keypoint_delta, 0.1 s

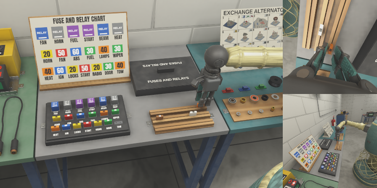R 313 884 847, 0 100 0, -20 0 98, 23. Base. Camera 1747, 4 71 70, 100 -6 0

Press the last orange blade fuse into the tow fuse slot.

R499516500500501505502501496 B500500500
